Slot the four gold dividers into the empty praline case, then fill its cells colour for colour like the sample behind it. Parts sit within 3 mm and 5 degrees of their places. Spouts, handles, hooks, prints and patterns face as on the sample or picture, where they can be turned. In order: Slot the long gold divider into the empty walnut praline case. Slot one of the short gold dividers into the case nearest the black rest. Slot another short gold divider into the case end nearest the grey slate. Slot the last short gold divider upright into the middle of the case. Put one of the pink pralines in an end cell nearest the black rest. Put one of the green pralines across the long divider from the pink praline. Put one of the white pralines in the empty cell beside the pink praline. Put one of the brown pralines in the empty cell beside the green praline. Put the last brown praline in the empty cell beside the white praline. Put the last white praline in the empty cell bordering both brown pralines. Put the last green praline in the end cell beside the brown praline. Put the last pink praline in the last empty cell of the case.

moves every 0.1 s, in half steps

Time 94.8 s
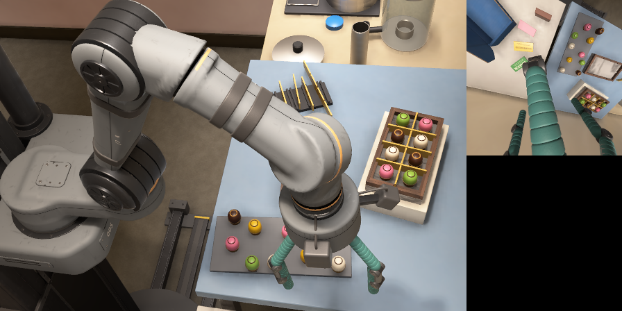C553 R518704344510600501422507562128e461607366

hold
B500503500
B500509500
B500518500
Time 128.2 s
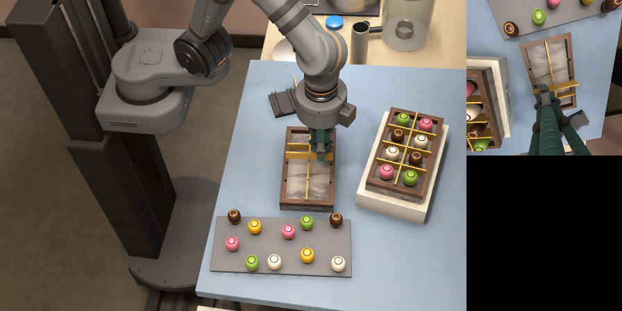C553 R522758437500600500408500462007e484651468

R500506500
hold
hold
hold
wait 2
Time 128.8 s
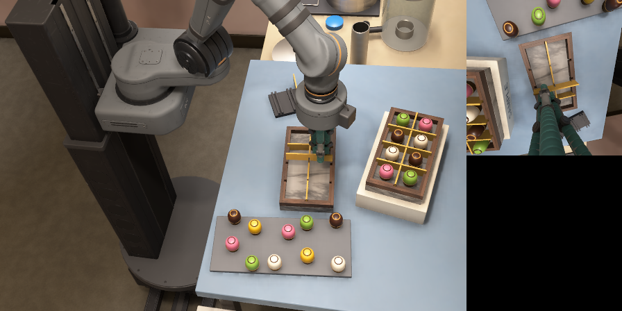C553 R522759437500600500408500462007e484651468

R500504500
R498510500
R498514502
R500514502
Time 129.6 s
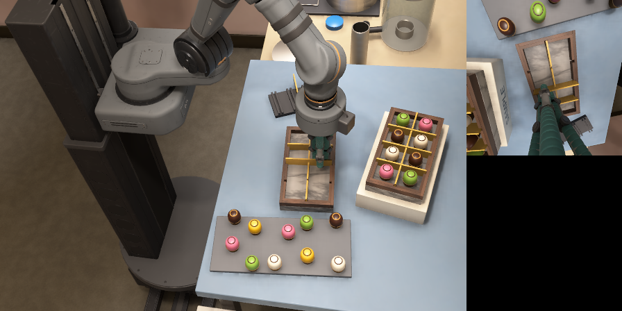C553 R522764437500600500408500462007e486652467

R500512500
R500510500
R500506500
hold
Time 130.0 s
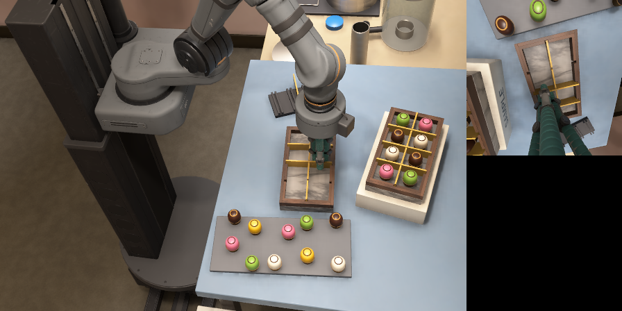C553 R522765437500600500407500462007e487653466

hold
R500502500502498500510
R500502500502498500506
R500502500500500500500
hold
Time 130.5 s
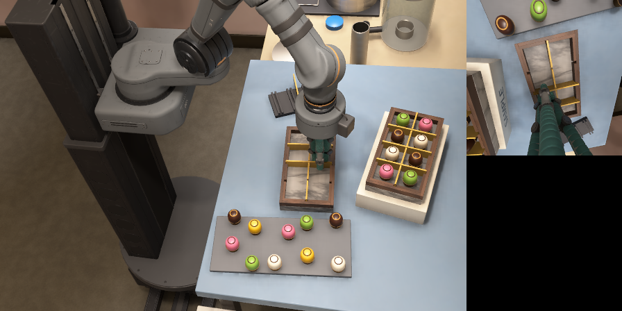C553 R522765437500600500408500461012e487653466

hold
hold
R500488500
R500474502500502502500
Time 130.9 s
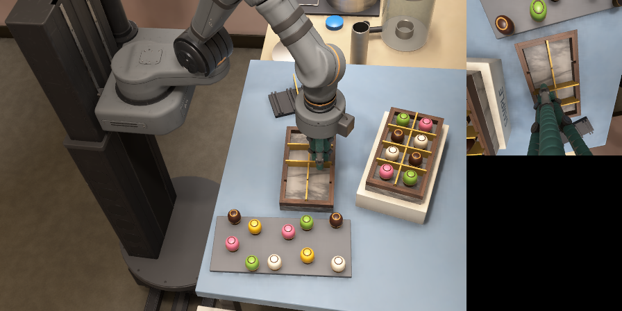C553 R522765438500600500408500461012e487653466

R500458510500508500500
R497452522500516500505
R495466536500526500500
R492488546500534500500
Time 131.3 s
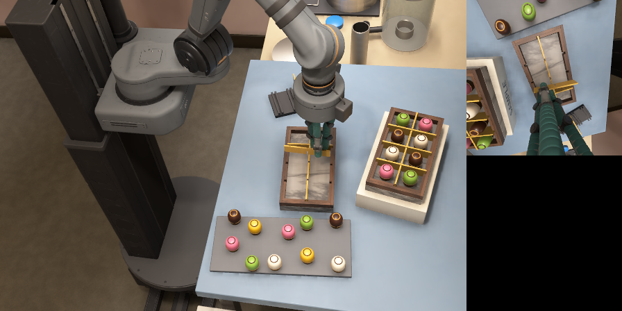C553 R522756442500600500404500472018e482650472

R492500550500536500500
R492500550500536500500
R492500552502538500500
R492500552502538502500
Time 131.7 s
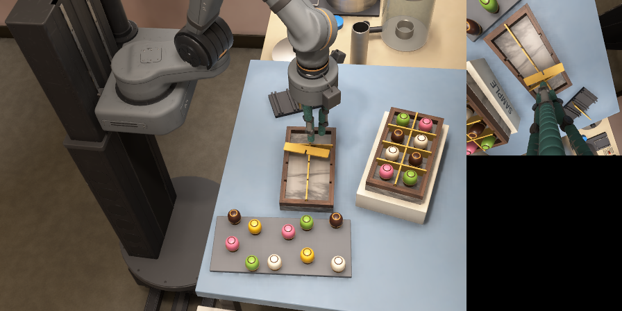C553 R520756453500600500400500500018e479648481

R492500550500538502500
R492500550500536500500
R492500552500536500500
R492500550500538500500
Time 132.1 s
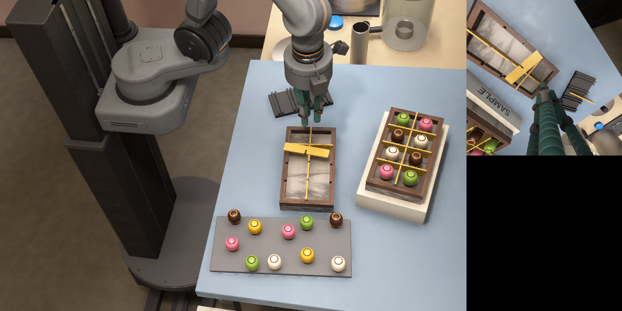C553 R518756462500600500403500524018e476647489

R492500550500538500500
R492500550502538500500
R492500552502536500500
R492500550500536500500
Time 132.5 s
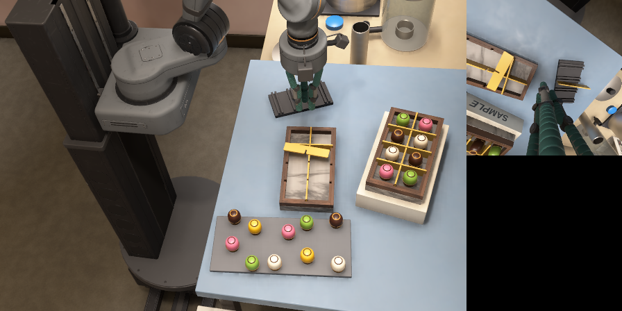C553 R516756475500600500415500553018e473647496

R492500550500538500500
R492500550500538500500
R492500550500536500500
R492504546500534502500
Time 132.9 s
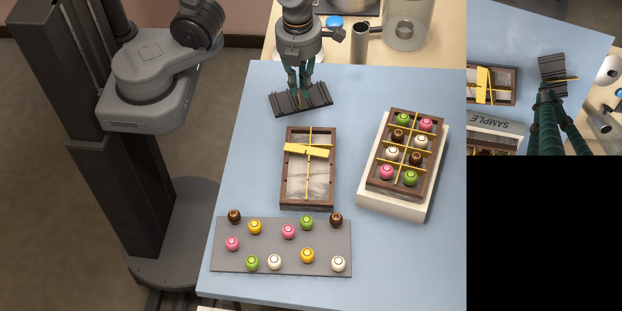C553 R515756485501600500433501574018e470646503

R495510532502524502500
R497516516502512500500
R500512504
R500504502
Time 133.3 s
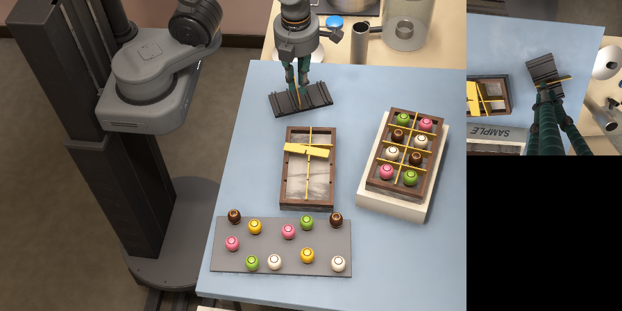C553 R514758490500600500442500582018e470647505

hold
hold
hold
R500514500
R500528498
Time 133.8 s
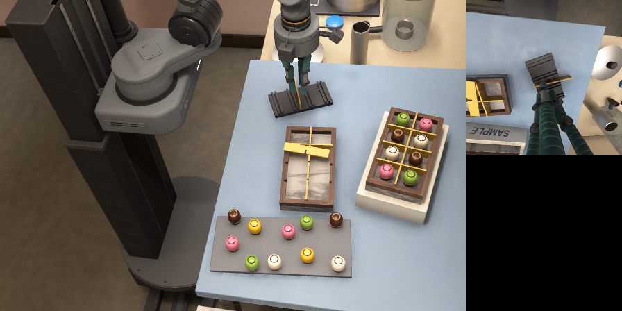C553 R514759490500600500442500582018e471647505

R500534500
R502534500
R500530500
R500522500
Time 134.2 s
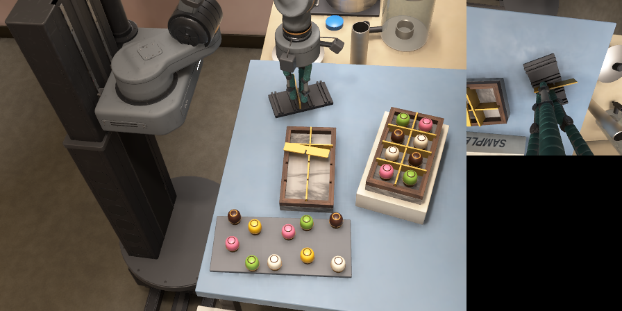C553 R514766490500600501442499582018e477648503

R500512500
hold
hold
R500500500500500500482
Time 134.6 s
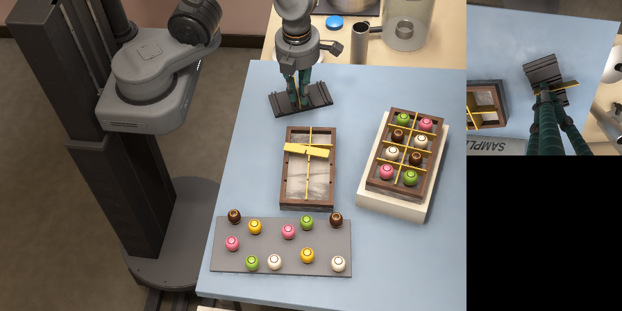C553 R514768490500600500442500582018e478649503

hold
hold
hold
hold
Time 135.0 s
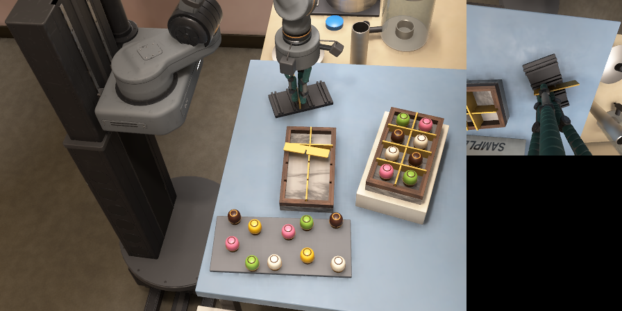C553 R514768490500600500442500582009e478649502

hold
hold
hold
hold
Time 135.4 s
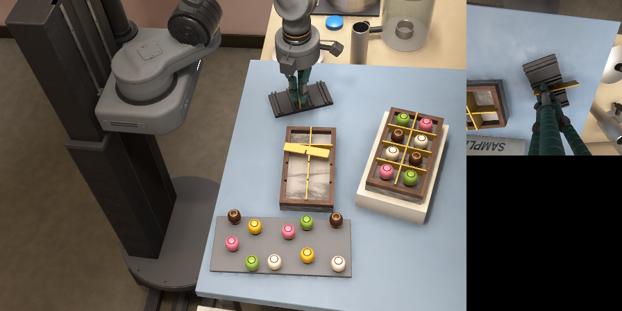C553 R514768490500600500442500582008e478649502

hold
R500486500
R500470498
R500448496500498500500
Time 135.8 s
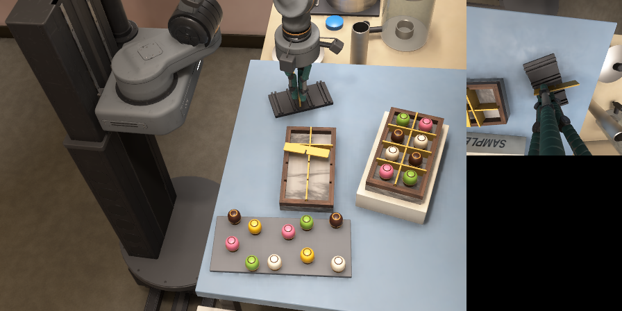C553 R514766490500600500442500582008e475648503

R500436490500494500500
R503444472500482500500
R504464454500472502500
R506484442500466502500
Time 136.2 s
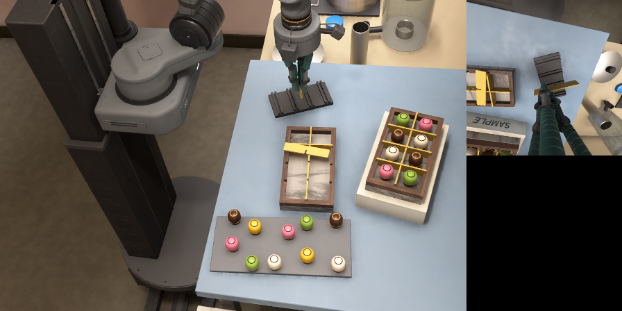C553 R515753484500600500433500574008e469646502

R508496438500464500500
R506500440500464500500
R506500440498464500500
R506500440498464500500
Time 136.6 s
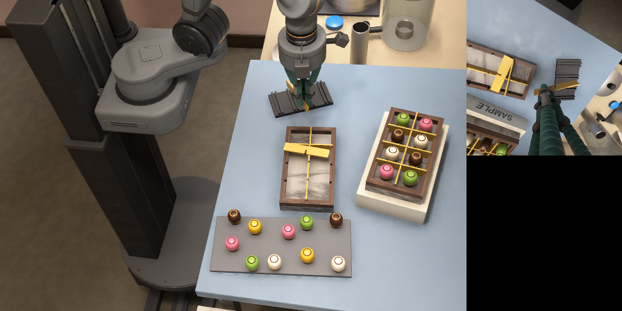C553 R516753471500600500415500553008e472646495

R506500440500464500500
R506500440500464500500
R506500440500464498500
R506500440498464498500
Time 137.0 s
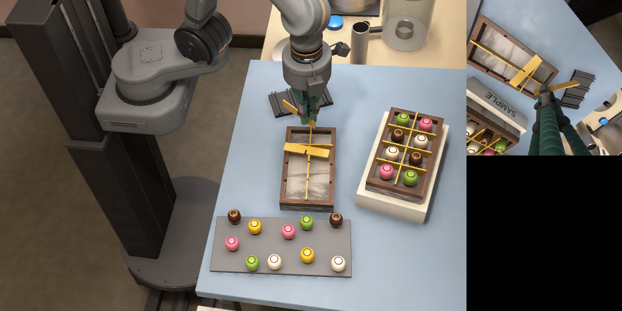C553 R518753458500600500404500529008e476647486

R506500440498464500500
R506500440498464500500
R506500440500464500500
R506500440500464500500
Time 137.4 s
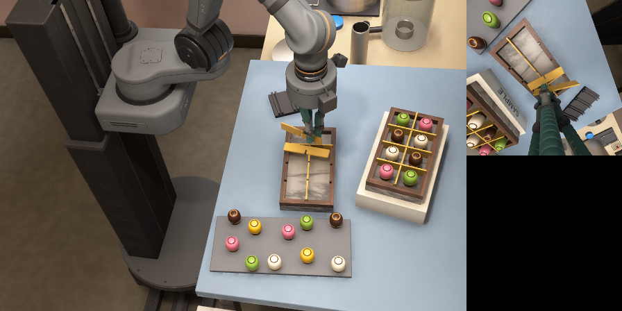C553 R519753447500600500400500505008e479648477

R506500440500464500500
R506500440500464498500
R506500440500464498500
R506506444498466500500
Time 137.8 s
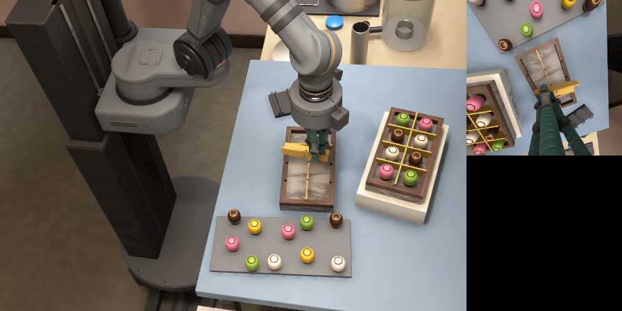C553 R520753432500600501403500475008e481650467

R506512452498470500500
R503518470500482500500
R500520486
R500518498498498498500
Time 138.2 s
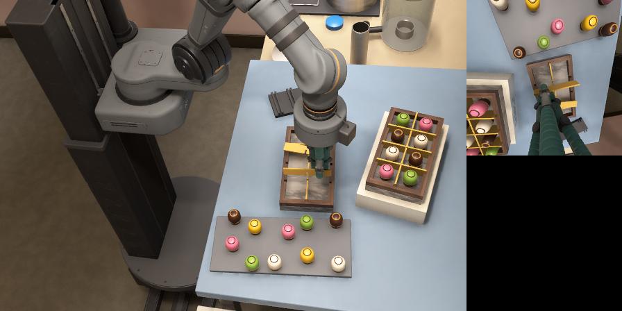C553 R521757425500600501408500461008e484652460

R500514502
R500508500
R500506500
hold
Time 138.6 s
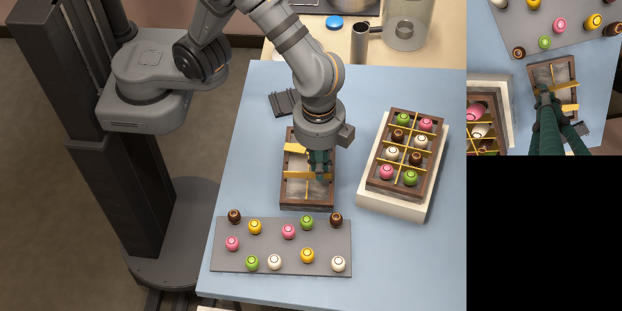C553 R521759425500600500408500461008e484653460

hold
hold
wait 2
R500506500502500502500
R500510500
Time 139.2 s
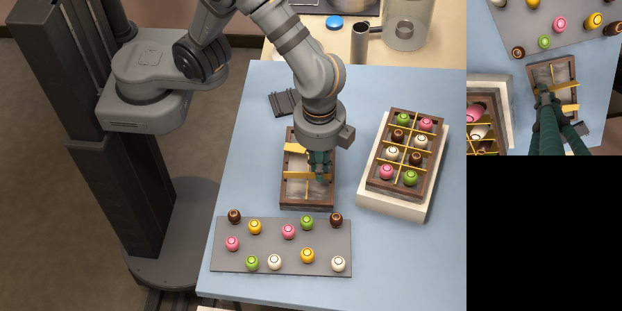C553 R521760426500600500408500461008e485653460

R500512498500500502500
R500514500
R500514502
R500514500
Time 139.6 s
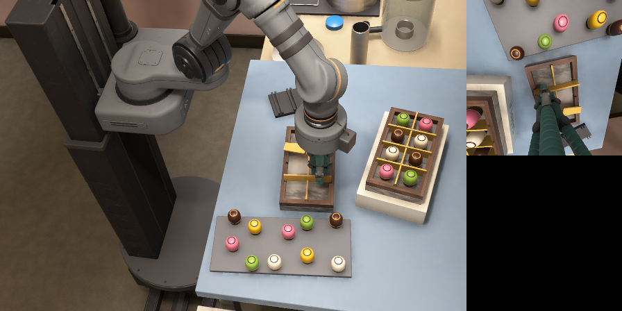C553 R521763425499600500408499461008e486654459

R500514500
R500514500
R500512500
R500512500
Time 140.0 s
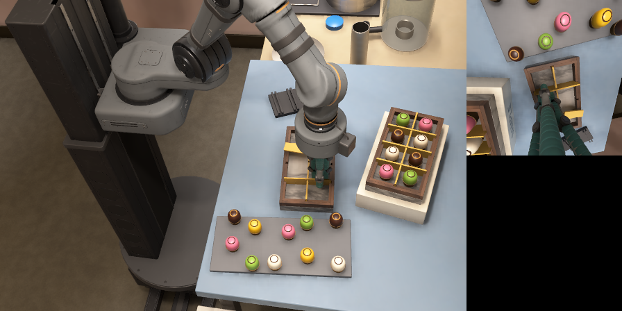C553 R521765425499600500408499461008e487655458

hold
hold
R500502500500502500510
R500502500500500500506
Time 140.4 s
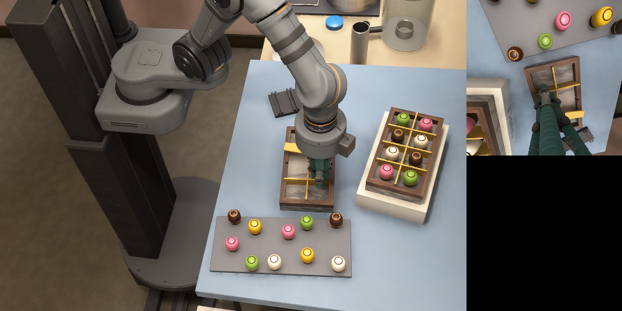C553 R521766425499600500408499461011e488655458

hold
hold
R500500500
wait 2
R498500500500500500504
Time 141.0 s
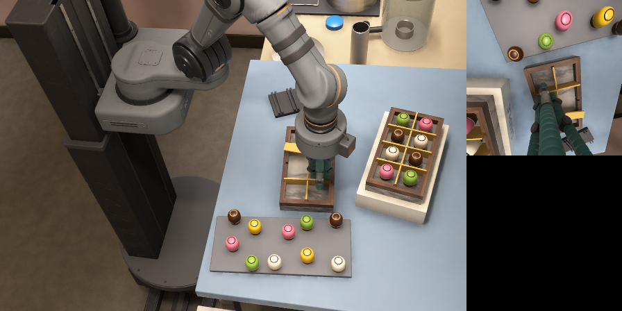C553 R521766425499600500408499461014e488655457

hold
R498498500
R500496500
R500492500
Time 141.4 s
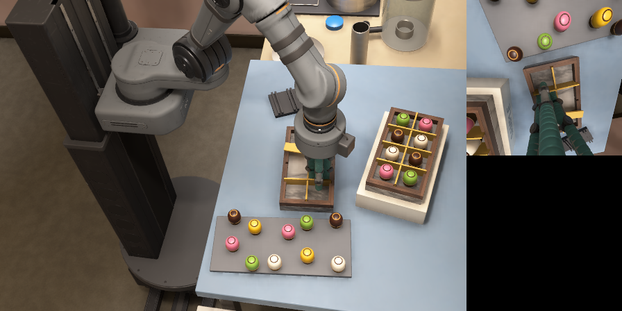C553 R520766425499600500408499461018e487655458

R500490500
R500488500
R500484500500502500529
R500476500
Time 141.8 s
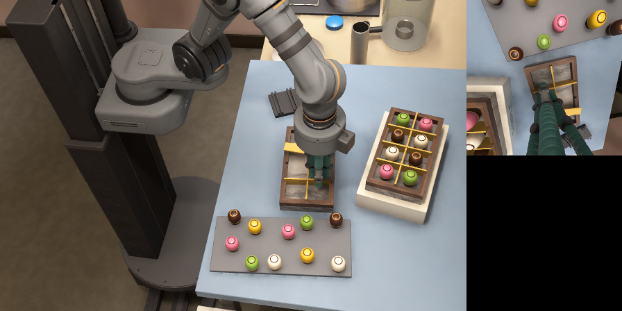C553 R520763425499600500408499461018e486654459

R500472500
R500470504500506500500
R500470508502514502500
R500480512502524500500
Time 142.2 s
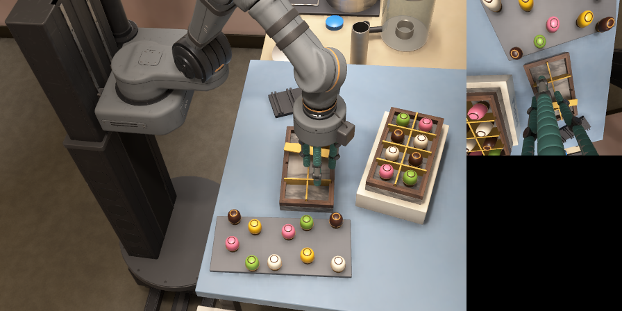C553 R520756426499600500405499468047e484652461

R500494514500530500500
R498500514500534500500
R500500514500536500500
R500500514500536500500
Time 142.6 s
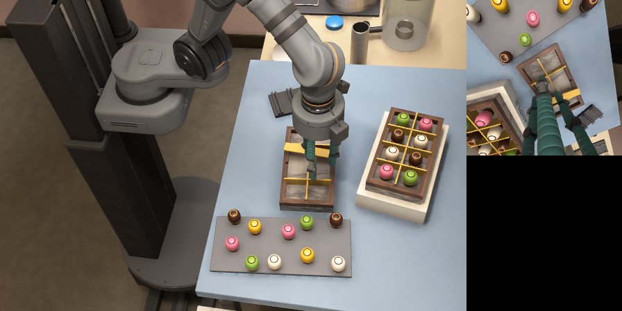C553 R520756430499600501400499494047e483652464

R499500516500536500500
R497500516500536500500
R497500516500534500500
R500500514500534500500
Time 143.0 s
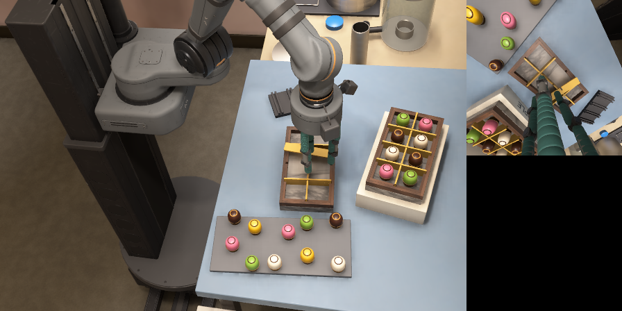C553 R520756433500600501402499520047e483651467

R500500514500534500500
R499502516500536500500
R497500516500536500500
R497500516500534500500
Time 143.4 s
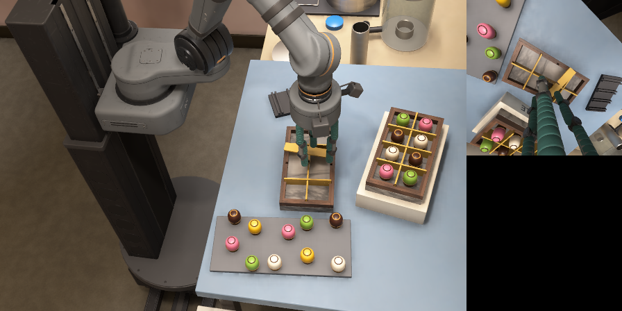C553 R519756436500600501411500545047e482651470

R500500514500534500500
R500500514500534500500
R500500514500534500500
R497500516500534500500
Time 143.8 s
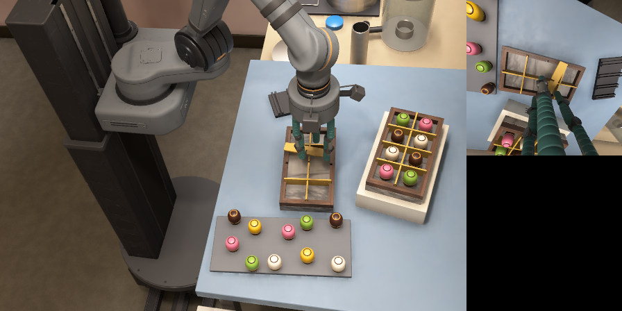C553 R519756439500600501423500564047e482650473

R498500514500534500500
R500500512500528500500
R500500508500518500500
R500500504500508500500
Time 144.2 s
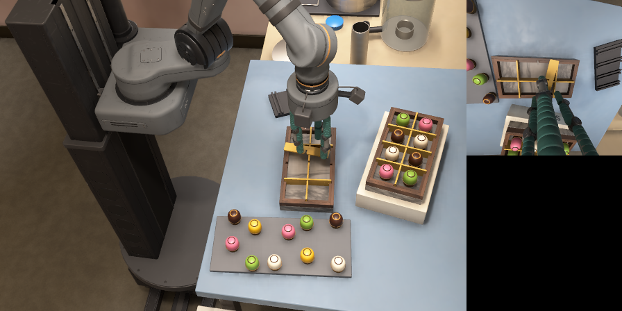C553 R519756441500600500439500579047e481650475

hold
hold
hold
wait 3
R500510500
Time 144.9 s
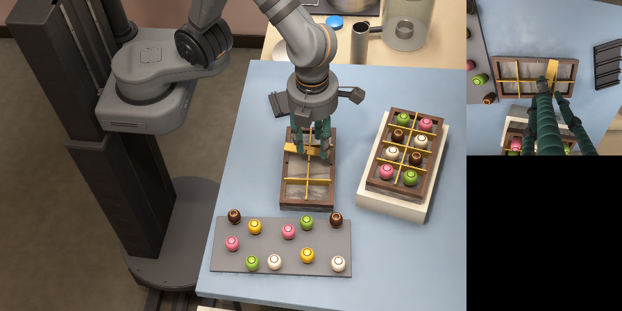C553 R519756442501600500439500579047e481650475

R500518498
R500524498
R500524498
R498520498
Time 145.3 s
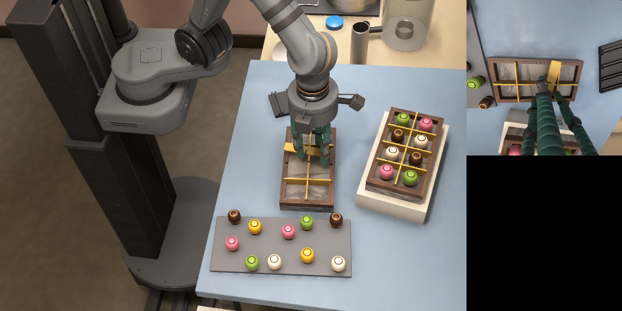C553 R519761441500600501439500579047e483651473

R498514498
R500508496
R500504492
R500504492
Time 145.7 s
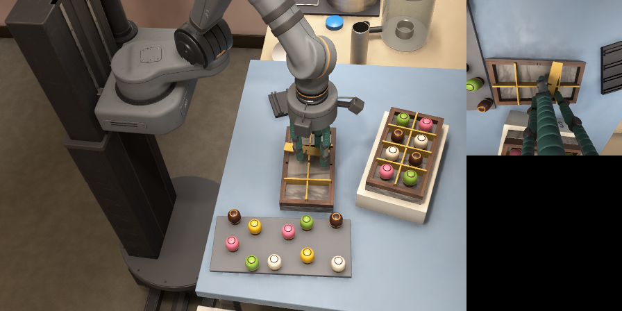C553 R519762441501600501439499579047e484652472

R500506490
hold
hold
R500506492496502502500
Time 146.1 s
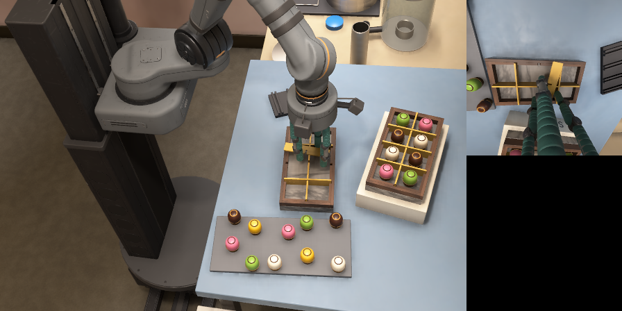C553 R519762441501600502439499579047e484652471

hold
hold
R500504494
R500502498
R502500500
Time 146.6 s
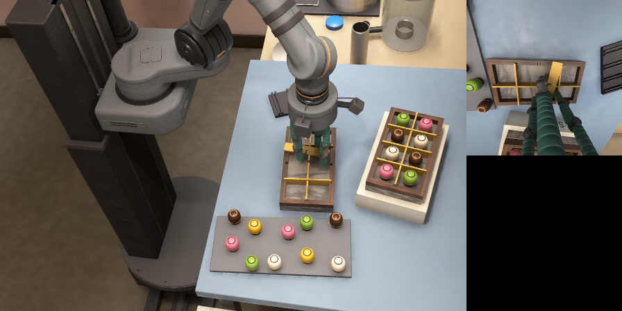C553 R519762441500600501439499579047e484652472

hold
R500500500498500500500
R500500500
hold
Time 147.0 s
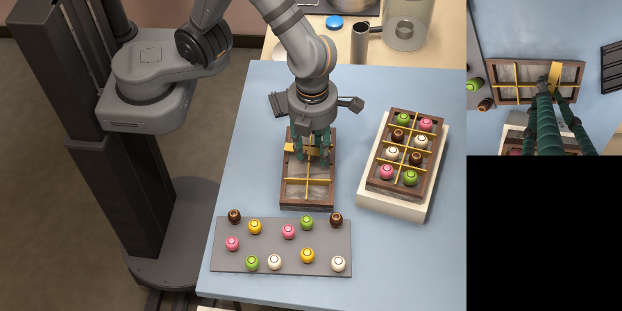C553 R519762441500600500439500579047e484652473

R500500500500500500491
hold
hold
hold
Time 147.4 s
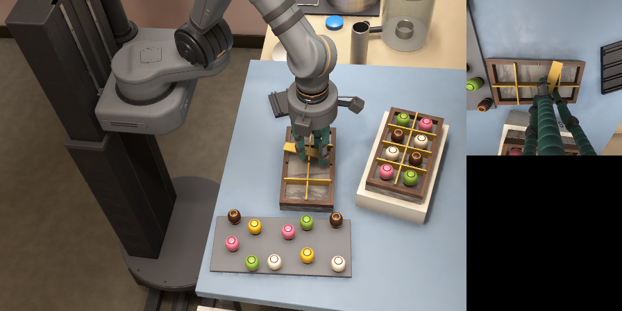C553 R519762441500600501439500579038e484652473

hold
R500500498
hold
R502500498
R502500498
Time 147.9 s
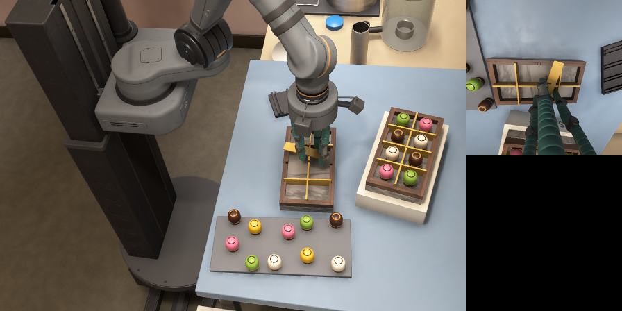C553 R519762441500600500439500579038e484652472

R500500496
hold
R500502498
R500504500
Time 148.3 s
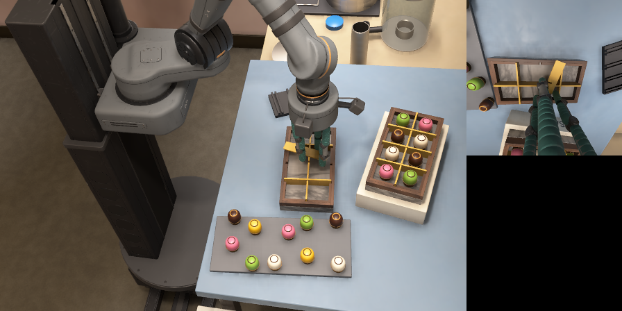C553 R519762440500600500439500579038e484652472

R500504500
R500504500
hold
hold
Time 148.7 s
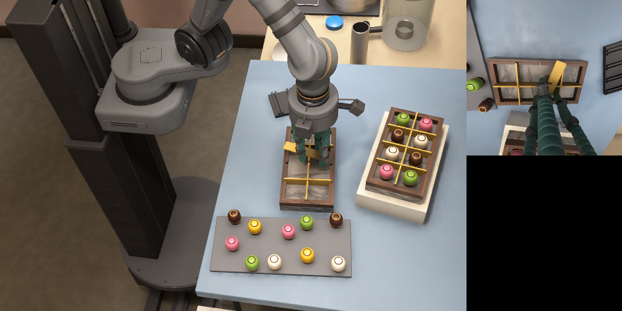C553 R519763440500600500439500579038e485652472

hold
R498500502
R498500502500500500492
hold
hold
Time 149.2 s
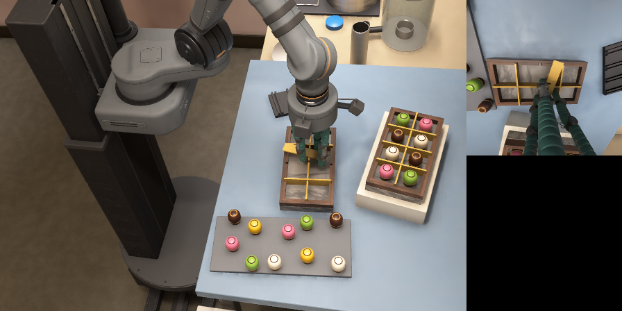C553 R519763440500600500439500579034e484652472

hold
hold
hold
R500488500500500500507
R500474500
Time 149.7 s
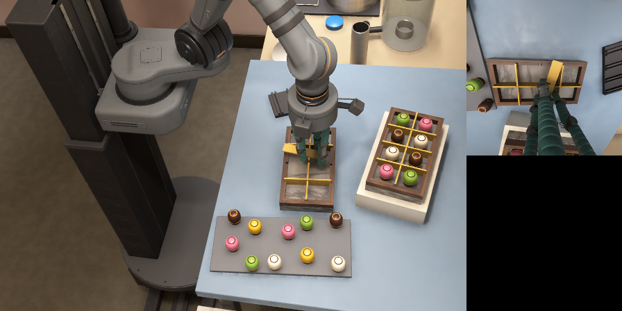C553 R519762440500600500439500579033e484652472

R498470500
R498476500500498500500
R500488500500482500500
R502496500500464500500
